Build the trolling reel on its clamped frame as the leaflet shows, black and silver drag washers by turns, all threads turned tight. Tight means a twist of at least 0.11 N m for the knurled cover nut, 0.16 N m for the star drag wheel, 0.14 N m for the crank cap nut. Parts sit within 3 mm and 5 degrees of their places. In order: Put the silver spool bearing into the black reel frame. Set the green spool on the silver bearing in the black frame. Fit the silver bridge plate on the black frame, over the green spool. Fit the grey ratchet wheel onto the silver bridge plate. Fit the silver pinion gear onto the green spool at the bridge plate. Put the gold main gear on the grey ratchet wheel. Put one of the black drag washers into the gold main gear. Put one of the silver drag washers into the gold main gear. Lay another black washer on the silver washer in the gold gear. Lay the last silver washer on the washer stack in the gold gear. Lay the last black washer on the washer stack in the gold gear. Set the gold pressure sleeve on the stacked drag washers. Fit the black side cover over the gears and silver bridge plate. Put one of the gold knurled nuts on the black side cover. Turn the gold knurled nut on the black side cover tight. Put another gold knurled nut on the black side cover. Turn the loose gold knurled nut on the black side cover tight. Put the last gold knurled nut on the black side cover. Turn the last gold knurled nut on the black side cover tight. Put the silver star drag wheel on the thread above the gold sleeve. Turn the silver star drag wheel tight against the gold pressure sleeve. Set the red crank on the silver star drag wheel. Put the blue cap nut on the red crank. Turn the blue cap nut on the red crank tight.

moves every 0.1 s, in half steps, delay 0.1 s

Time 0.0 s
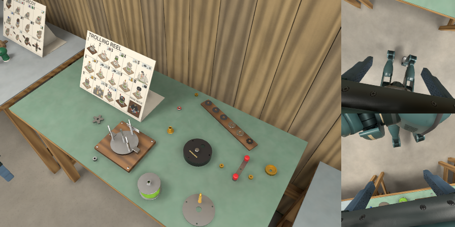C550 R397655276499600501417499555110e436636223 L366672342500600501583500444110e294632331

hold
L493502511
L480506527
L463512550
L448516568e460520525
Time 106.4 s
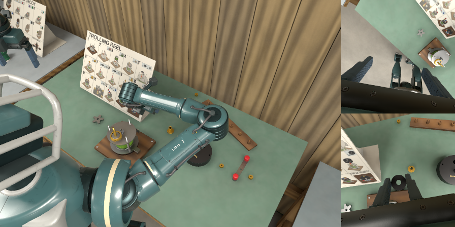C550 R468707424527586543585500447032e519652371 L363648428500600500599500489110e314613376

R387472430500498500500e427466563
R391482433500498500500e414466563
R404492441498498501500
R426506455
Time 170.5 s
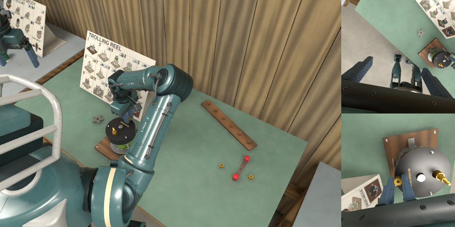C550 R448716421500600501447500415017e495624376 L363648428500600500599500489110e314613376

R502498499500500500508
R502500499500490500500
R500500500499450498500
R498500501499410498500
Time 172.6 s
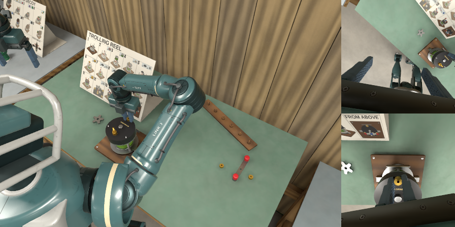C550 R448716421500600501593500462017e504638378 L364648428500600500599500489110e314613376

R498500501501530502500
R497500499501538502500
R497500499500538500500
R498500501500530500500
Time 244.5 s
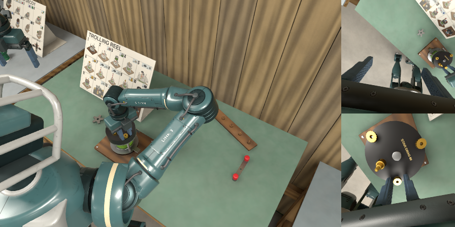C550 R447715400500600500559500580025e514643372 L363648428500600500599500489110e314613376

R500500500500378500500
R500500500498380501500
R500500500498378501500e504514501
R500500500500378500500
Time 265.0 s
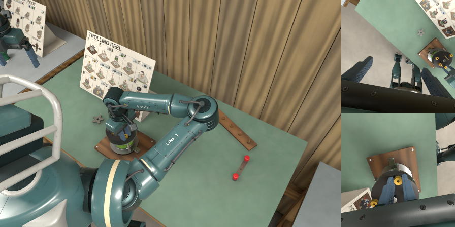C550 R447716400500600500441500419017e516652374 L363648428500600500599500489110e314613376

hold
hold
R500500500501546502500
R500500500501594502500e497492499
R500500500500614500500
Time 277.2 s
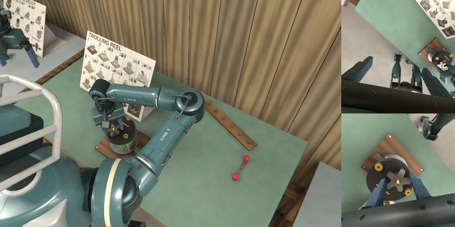C550 R436712404500600500401500484052e507654382 L363648428500600500599500489110e314613376

R500502500500620500500
R498502501500620500500
R498502501500622500500
R498502501502622499500e496484499
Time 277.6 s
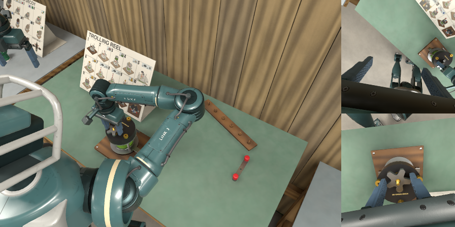C550 R436712404500600500425500566052e507651382 L364648428500600500599500489110e314613376

R498502501502622499500
R498502501500622500500
R498502501500620500500e497484497
R499502503503622501500
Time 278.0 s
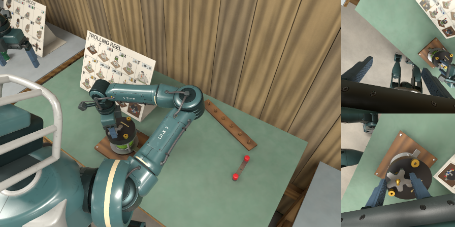C550 R436712404500600500503500600052e506648381 L364648428500600500599500489110e314613376

R499502503502620499500
R499502503502622499500e495482498
R499502503503620501500
R499502503503622501500
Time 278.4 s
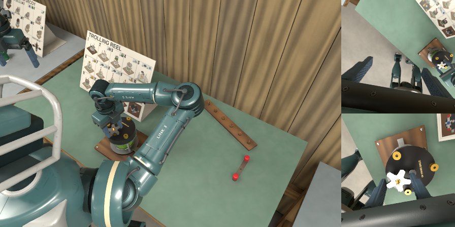C550 R436712404500600500579500562052e505644381 L363648428500600500599500489110e314613376

R499502503502622499500e493480498
R499502504502620499500
R499502504502622499500
R501502504501620497500e490476495
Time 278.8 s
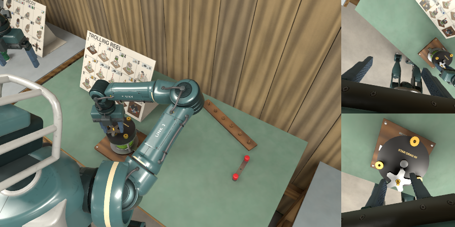C550 R436712404500600500598500478052e505641380 L363648428500600500599500489110e314613376

R501502504501622497500
R501502504501620497500
R501502504502622499500
R501502502502620499500e487474494
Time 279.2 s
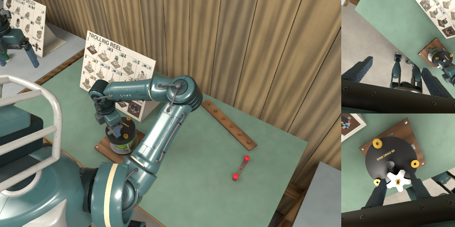C550 R435712404500600500545500411052e503636379 L363648428500600500599500489110e314613376

R503502501501614497500
R503502501501572497500
R503502501500526500500
hold
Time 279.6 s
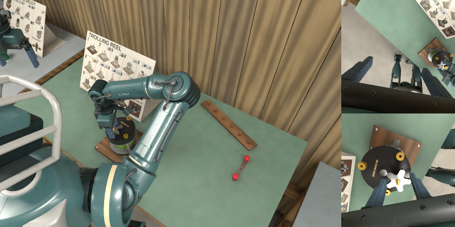C550 R435712404500600500493500400052e501633378 L363648428500600500599500489110e314613376

hold
R500500500500500500500
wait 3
R503502501500498500512
R503502501499488498500
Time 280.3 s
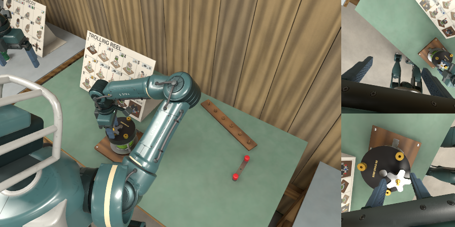C550 R435712404499600500492500400052e501633378 L363648428500600500599500489110e314613376

R503502501499450498500
R500500500500408500500
R498500501500386500500
R500500500500382500500
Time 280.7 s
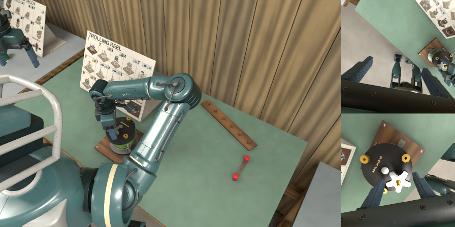C550 R436712404500600500537500407064e503637379 L363648428500600500599500489110e314613376

R500500500500382500500e508518504
R500500500498380501500
R498500501498380501500
R500500500498380501500
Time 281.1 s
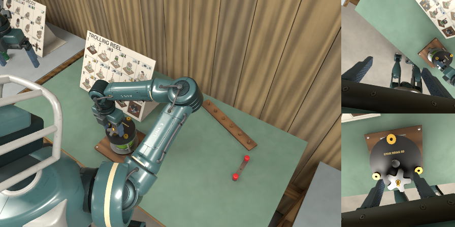C550 R436712404500600500595500469064e504641380 L363648428500600500599500489110e314613376

R500500500500380500500e505514502
R500500500500380500500
R500500500500378500500
R500500500498380501500
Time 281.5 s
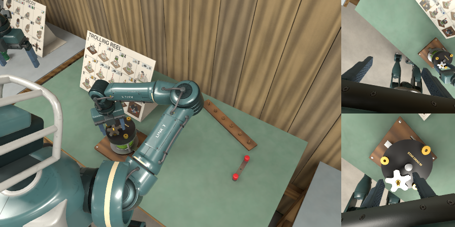C550 R436712404501600500585499552064e505645381 L363648428500600500599500489110e314613376

R500500500498380501500e505514502
R500500500500382500500
R500500500500380500500
R500500500498380501500
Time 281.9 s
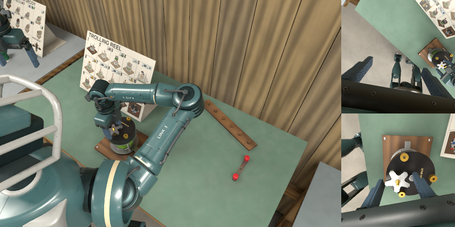C550 R436712404500600500515500599064e506649382 L363648428500600500599500489110e314613376

R500500500498378501500e503512501
R500500500500380500500
R500500500500378500500
R500500500498382501500
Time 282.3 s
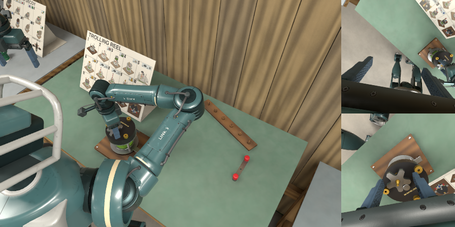C550 R436712404500600500433500574064e507652382 L363648428500600500599500489110e314613376

R500500500498382501500e501510502
R500500500500378500500
R500500500500378500500
R500500500500380500500
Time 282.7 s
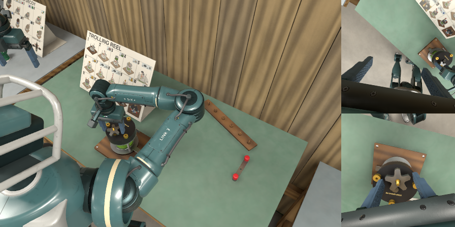C550 R436712404500600500400500496064e507655382 L363648428500600500599500489110e314613376

R501500502500380500500e499508503
R500500500499388498500
R500500500500428500500
R498500501500472500500
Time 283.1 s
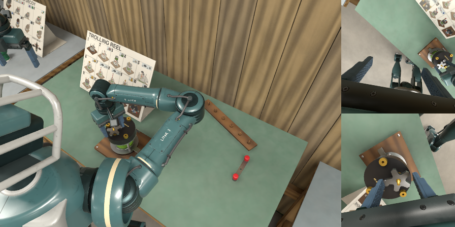C550 R436712404500600500434500425064e507656383 L363648428500600500599500489110e314613376

R500500500
hold
R500500500500508500484
R500500500500548500500
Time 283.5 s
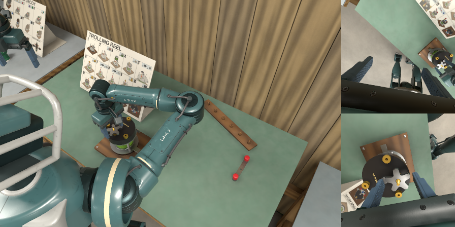C550 R436712404500600500438500422064e507656383 L363648428500600500599500489110e314613376

R500500500500592500500e499488498
R500500500500616500500
R499500498502618499493
R497500499502622499500e499486498
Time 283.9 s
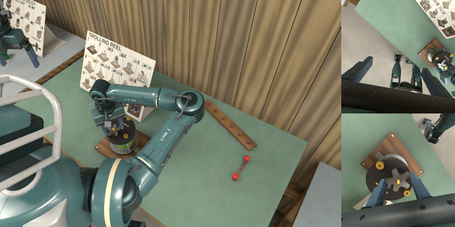C550 R436712404500600500403500475052e507654383 L364648428500600500599500489110e314613376

R497500499501620502500
R498500501501620502500
R498500501500618500500e497482497
R498500501503622501500
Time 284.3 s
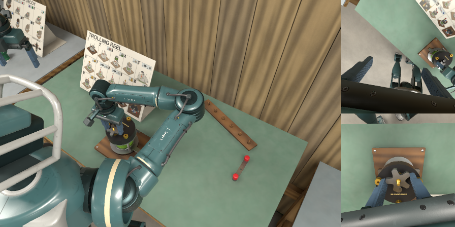C550 R436712404500600500419501559052e507651382 L364648428500600500599500489110e314613376

R496500501503620501500
R496500501502620499500
R497500503503618501500
R497500503503620501500e499482496
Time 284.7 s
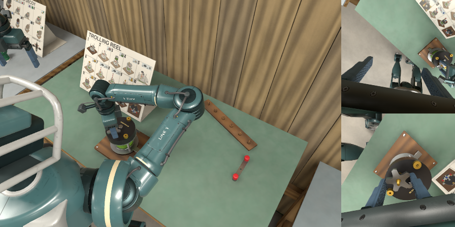C550 R436712404501600500492500600052e506649382 L364648428500600500599500489110e314613376

R499500503503620501500
R499500504502620499500
R499500504502618499500e495482498
R499500504504620499500
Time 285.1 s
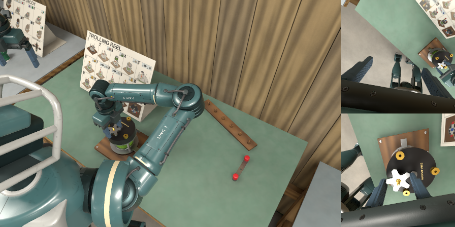C550 R436712404500600499571501570052e506645381 L363648428500600500599500489110e314613376

R499500504504622499500
R501500504502622499500e493478494
R501500504502618499500
R503500503501620497500
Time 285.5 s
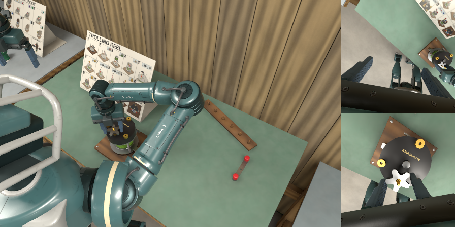C550 R435712404499600500600501491052e504641380 L363648428500600500599500489110e314613376

R503500503501620497500
R503500503501620497500e490474495
R503500501501618497500
R503500501501618497500
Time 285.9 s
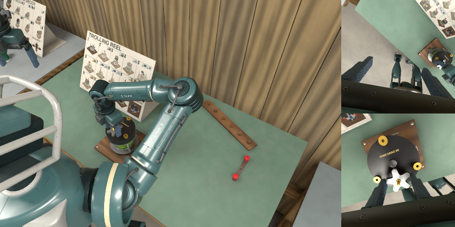C550 R435712404499600500558500418052e503637379 L363648428500600500599500489110e314613376

R503500501500614500500
R503500501500574500500
hold
hold
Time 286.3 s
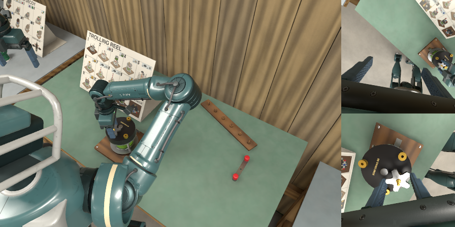C550 R435712404500600500496500400052e502634378 L363648428500600500599500489110e314613376

R502500499
R502500499499500498512
R502500499499498498500
R502500499500488500500
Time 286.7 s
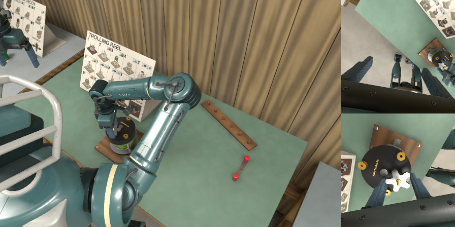C550 R436712404500600500496500400060e502634378 L363648428500600500599500489110e314613376

R500500500500452500500
R500500500500414500500e505510502
R500500500500392500500
R500500500500384500500
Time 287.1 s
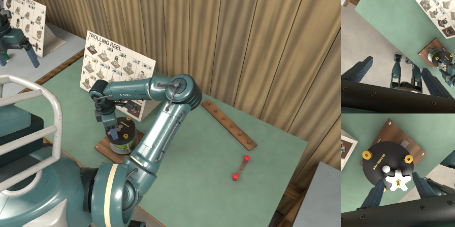C550 R436712404500600500548500412064e503637379 L363648428500600500599500489110e314613376

R500500500498384501500
R500500500498386501500
R500500500500386500500
R500500500500384500500e503514503
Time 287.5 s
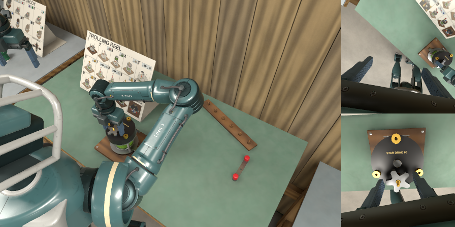C550 R436712404500600500597500477064e505642380 L363648428500600500599500489110e314613376

R500500500500384500500
R498500501500384500500
R500500500500386500500
R500500500500384500500e503512503
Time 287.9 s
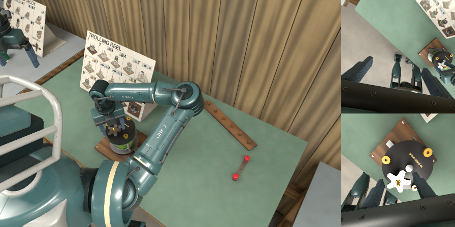C550 R436712404500600500582500558064e506646381 L363648428500600500599500489110e314613376

R500500500500384500500
R500500500500384500500
R500502500497386499500
R500500500497386499500
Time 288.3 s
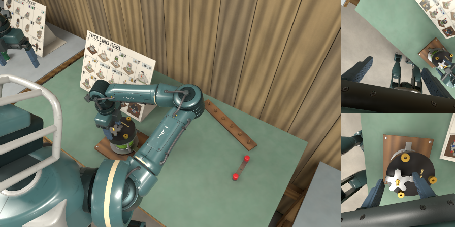C550 R436712404500600500511500599064e506649382 L363648428500600500599500489110e314613376

R500500500500384500500e503510501
R500500500501386502500
R500500500500384500500
R500500500499384498500
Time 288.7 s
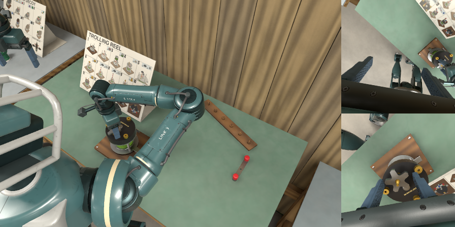C550 R436712404500600500434500575064e507652382 L363648428500600500599500489110e314613376

R500500500497382499500e499508503
R500500500498384501500
R500500500500384500500
R500500500500392500500
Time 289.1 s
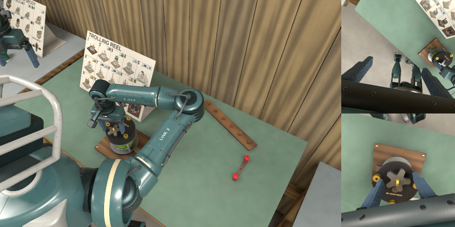C550 R436712404500600500400500500064e507654382 L363648428500600500599500489110e314613376

R500500500500432500500
R500500500500474500500
hold
hold
